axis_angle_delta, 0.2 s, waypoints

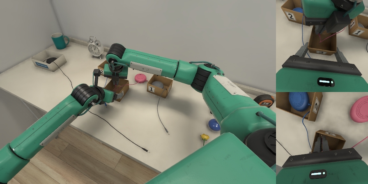R 694 -214 824, 27 0 -96, -46 -88 -14, 5. L 634 -169 824, 47 -61 -64, -79 -61 0, 88. Camera 127 -40 1351, 61 -33 -72, -48 -88 0

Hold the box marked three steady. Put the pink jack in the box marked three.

right position: 0.0 0.0 -2.0; rotation: -0.21 -0.55 -0.81 0.4; gripper: 1.5
left position: 0.0 0.1 0.1; rotation: -0.50 0.87 -0.04 0.2; gripper: 8.3
